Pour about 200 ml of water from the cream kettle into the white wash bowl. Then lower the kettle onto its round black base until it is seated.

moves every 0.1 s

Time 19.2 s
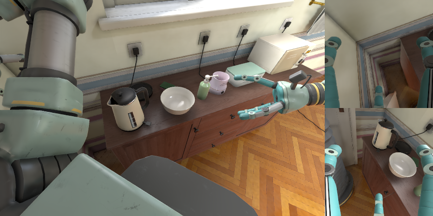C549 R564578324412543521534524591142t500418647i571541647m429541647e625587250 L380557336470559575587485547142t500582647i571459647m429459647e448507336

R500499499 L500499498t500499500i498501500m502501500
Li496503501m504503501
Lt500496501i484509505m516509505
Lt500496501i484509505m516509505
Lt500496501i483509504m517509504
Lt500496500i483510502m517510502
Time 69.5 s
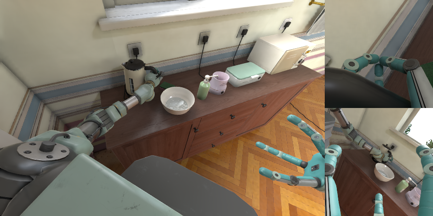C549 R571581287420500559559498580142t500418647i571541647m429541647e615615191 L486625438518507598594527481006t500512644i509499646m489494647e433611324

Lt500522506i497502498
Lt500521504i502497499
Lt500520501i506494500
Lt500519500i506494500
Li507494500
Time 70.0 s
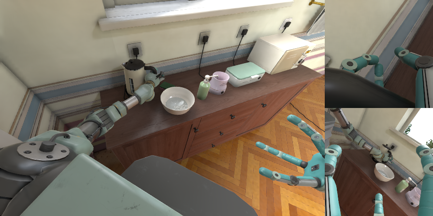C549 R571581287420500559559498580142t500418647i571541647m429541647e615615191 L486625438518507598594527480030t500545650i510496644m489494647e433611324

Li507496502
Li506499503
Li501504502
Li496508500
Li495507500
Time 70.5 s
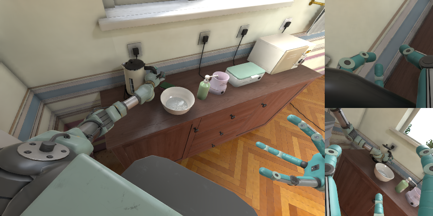C549 R571581287420500559559498580142t500418647i571541647m429541647e615615191 L486625438518507598594527481037t500552650i515496647m489494647e433612324

Li493506500
L499499499500499499500i491503498
L499501498498497495500i491500497
L499504497497495491500i497495498
L499506495495493488500i504491500
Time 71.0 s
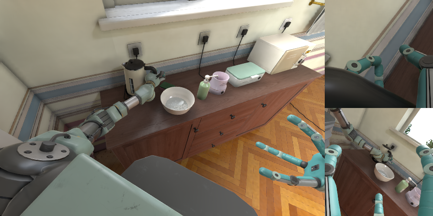C549 R571581287420500559559498580142t500418647i571541647m429541647e615615191 L486625438516507598596522483030t500552650i504499644m489494647e434612323

L498506493495493487500i506494500
L497503489496494489500t500500498i505498501
L496501484498496492500t500501498i503501502
L496499480499498495500t500502498i501501502
L495497478500499497500
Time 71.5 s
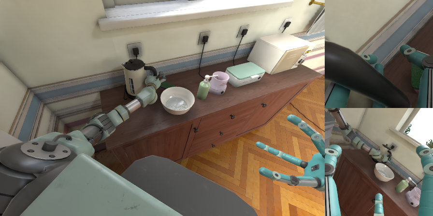C549 R571581287420500559559498580142t500418647i571541647m429541647e615615191 L485628433510510599599508489035t500553648i511494646m489494647e434616320

L494496478t500501499
L493497477500500498500t500501499
L490497475
L489497472
L488496465
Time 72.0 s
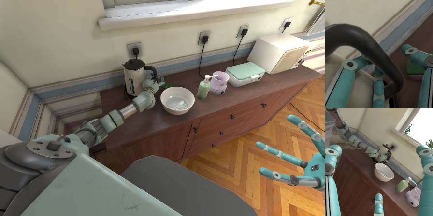C549 R571581287420500559559498580142t500418647i571541647m429541647e615615191 L482627423510510599599505489036t500554647i511495647m489494647e426618315

L489493459
L491486453
L493480453
L495477459
L496480470
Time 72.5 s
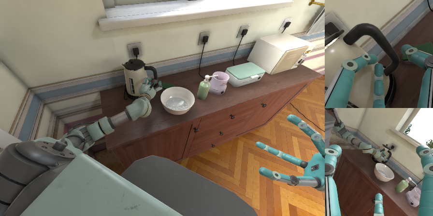C549 R571581287420500559559498580142t500418647i571541647m429541647e615615191 L479622405510510599599505489036t500554647i511495647m489494647e415619307

L497486482
hold
hold
hold
hold
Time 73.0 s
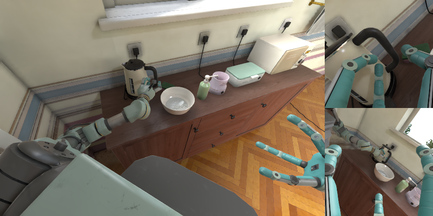C549 R571581288420500559559498580142t500418647i571541647m429541647e615615191 L479618401510510599599505489036t500554647i511495647m489494647e413618306

hold
L500499499
L501499499
hold
hold
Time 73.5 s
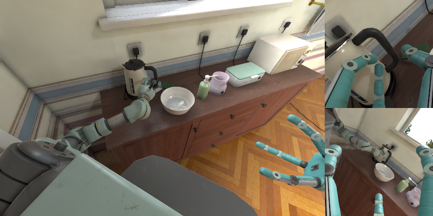C549 R571581287420500559559498580142t500418647i571541647m429541647e615615191 L479618401510510599599505489036t500554647i511495647m489494647e413618306

hold
hold
hold
hold
hold
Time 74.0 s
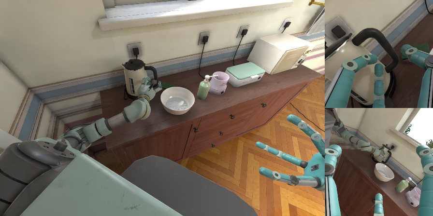C549 R571581287420500559559498580142t500418647i571541647m429541647e615615191 L479618401510510599599505489036t500554647i511495647m489494647e413618306

hold
hold
hold
hold
hold
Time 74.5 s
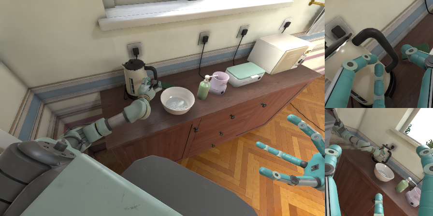C549 R571581287420500559559498580142t500418647i571541647m429541647e615615191 L479618401510510599599505489036t500554647i511495647m489494647e413618306

hold
hold
hold
hold
hold
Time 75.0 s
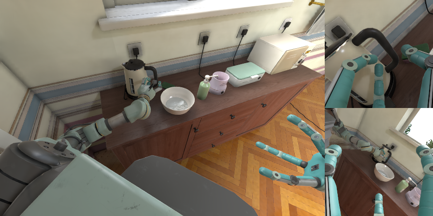C549 R571581287420500559559498580142t500418647i571541647m429541647e615615191 L479618401510510599599505489036t500554647i511495647m489494647e413618306

hold
hold
hold
hold
hold
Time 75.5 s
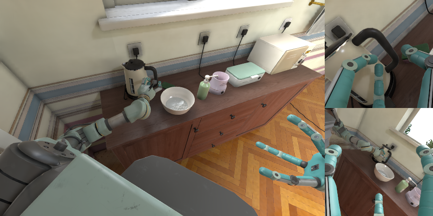C549 R571581287420500559559498580142t500418647i571541647m429541647e615615191 L479618401510510599599505489036t500554647i511495647m489494647e413618306

hold
hold
hold
hold
hold
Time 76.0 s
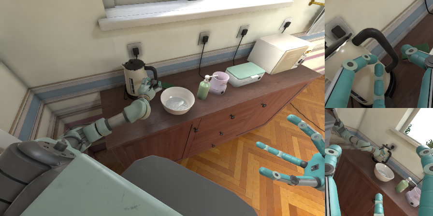C549 R571581287420500559559498580142t500418647i571541647m429541647e615615191 L479618401510510599599505489036t500554647i511495647m489494647e413618306

hold
hold
hold
hold
hold
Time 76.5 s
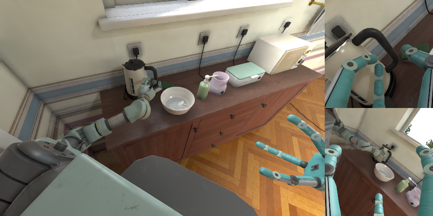C549 R571581287420500559559498580142t500418647i571541647m429541647e615615191 L479618401510510599599505489036t500554647i511495647m489494647e413618306

hold
hold
hold
hold
hold
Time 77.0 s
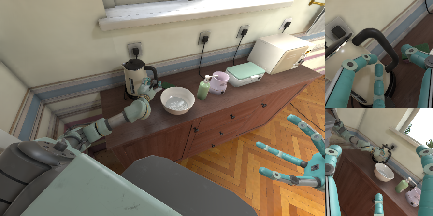C549 R571581287420500559559498580142t500418647i571541647m429541647e615615191 L479618401510510599599505489036t500554647i511495647m489494647e413618306

hold
hold
hold
hold
hold
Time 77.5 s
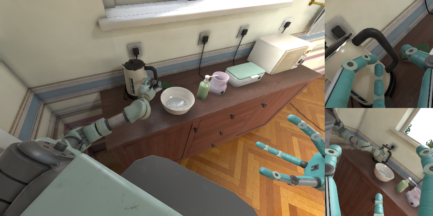C549 R571581287420500559559498580142t500418647i571541647m429541647e615615191 L479618401510510599599505489036t500554647i511495647m489494647e413618306

hold
hold
hold
hold
hold
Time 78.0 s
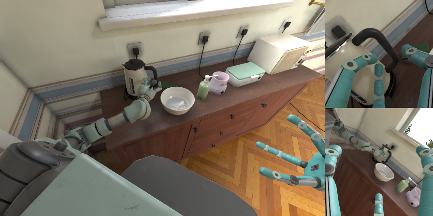C549 R571581287420500559559498580142t500418647i571541647m429541647e615615191 L479618401510510599599505489036t500554647i511495647m489494647e413618306

hold
hold
hold
hold
hold
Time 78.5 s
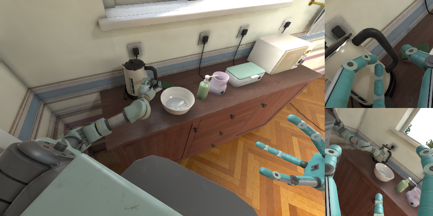C549 R571581287420500559559498580142t500418647i571541647m429541647e615615191 L479618401510510599599505489036t500554647i511495647m489494647e413618306

hold
hold
hold
hold
hold
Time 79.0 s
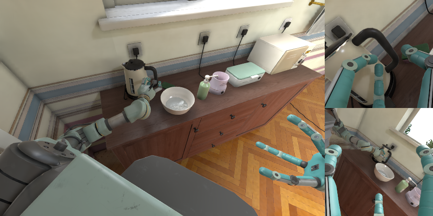C549 R571581287420500559559498580142t500418647i571541647m429541647e615615191 L479618401510510599599505489036t500554647i511495647m489494647e413618306

hold
hold
hold
hold
hold
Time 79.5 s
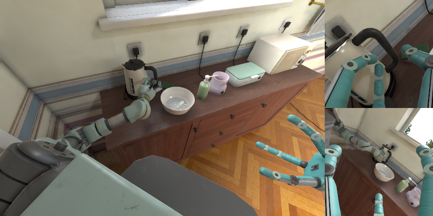C549 R571581287420500559559498580142t500418647i571541647m429541647e615615191 L479618401510510599599505489036t500554647i511495647m489494647e413618306

hold
hold
hold
hold
hold
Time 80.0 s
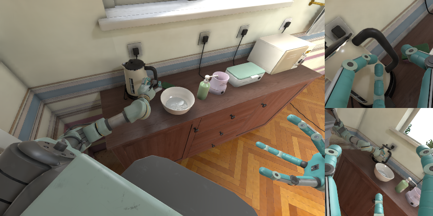C549 R571581287420500559559498580142t500418647i571541647m429541647e615615191 L479618401510510599599505489036t500554647i511495647m489494647e413618306

hold
hold
hold
hold
hold
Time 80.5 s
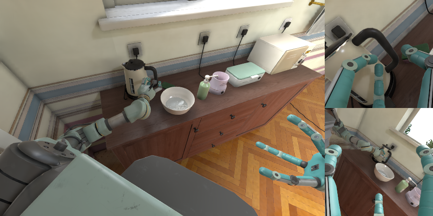C549 R571581287420500559559498580142t500418647i571541647m429541647e615615191 L479618401510510599599505489036t500554647i511495647m489494647e413618306

done
